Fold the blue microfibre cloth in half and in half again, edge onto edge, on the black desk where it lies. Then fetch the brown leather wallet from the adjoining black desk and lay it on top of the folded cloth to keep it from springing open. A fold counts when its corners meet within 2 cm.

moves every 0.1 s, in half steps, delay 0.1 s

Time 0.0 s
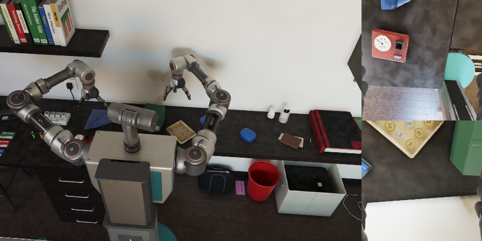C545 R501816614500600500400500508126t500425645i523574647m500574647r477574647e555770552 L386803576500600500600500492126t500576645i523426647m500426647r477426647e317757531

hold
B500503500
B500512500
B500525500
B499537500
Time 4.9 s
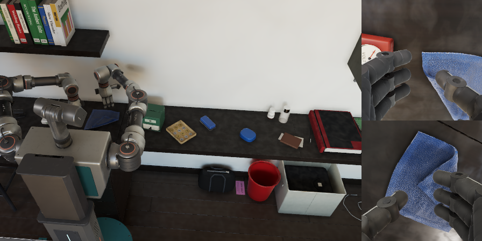C545 R392841624500600500543500410027t500476644i523521646m500521646r477521646e450782564 L355840593500600500511501599025t500523644i523480646m500480646r477480646e279762565

R498500499t500499502i500502501m500502501r500502501
Rt500500501
hold
R500502500i500501500m500501500r500501500
R495508497500502500500
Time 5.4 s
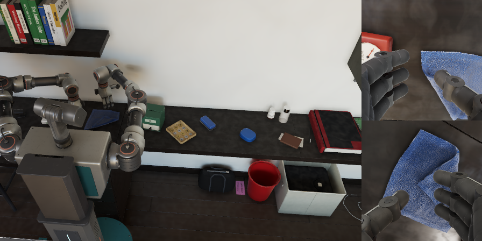C545 R391841624500600500544500410029t500476645i523522647m500522647r477522647e449782564 L355840593500600500511500599029t500524645i523477646m500477646r477477646e279762565

R490516493498504499500
R482532487495508497500
R475548483495512497500
R477556484495510497500
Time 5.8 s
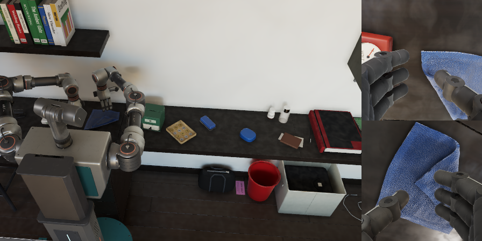C545 R388846622501600497540497408029t500476645i523523647m500523647r477523647e447784564 L355840593500600500511500599029t500524645i523477646m500477646r477477646e279762565

R483556489496506498500
R490548493
R496538496
R498526499
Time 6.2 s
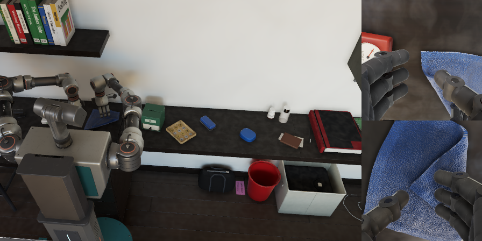C545 R385858620502600495536495407029t500476645i523523647m500523647r477523647e442790564 L355840593500600500511500599029t500524645i523477646m500477646r477477646e279762565

R499514502
R500506500
hold
hold
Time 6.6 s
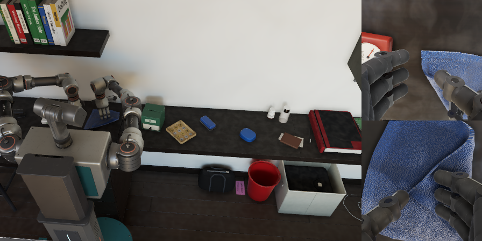C545 R385861620502600495536495407029t500476645i523523647m500523647r477523647e441792563 L355840593500600500511500599029t500524645i523477646m500477646r477477646e279762565

hold
R496500503
R493500505
R494502504
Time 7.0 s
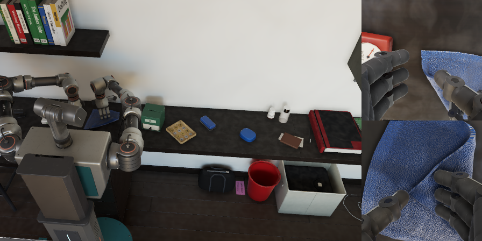C545 R385861620502600495537495407029t500476645i523523647m500523647r477523647e441792563 L355840593500600500511500599029t500524645i523477646m500477646r477477646e279762565

hold
R500502500
hold
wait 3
R500502500
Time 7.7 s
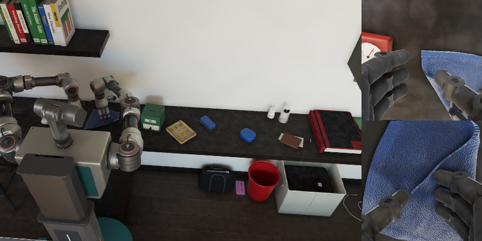C545 R384861620502600495537495407029t500476645i523523647m500523647r477523647e439793563 L355840593500600500511500599029t500524645i523477646m500477646r477477646e279762565

R500504500
R500504500
hold
hold
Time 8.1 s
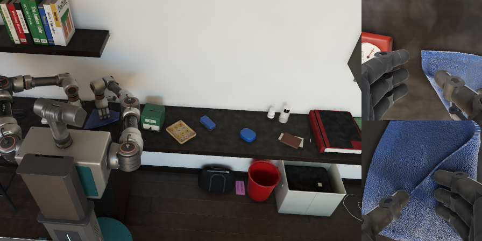C545 R384862620502600495536495407029t500476645i523523647m500523647r477523647e439793563 L355840593500600500511500599029t500524645i523477646m500477646r477477646e279762565

hold
R500502500
hold
R500502500
R500502500
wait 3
R500502500
R500504500
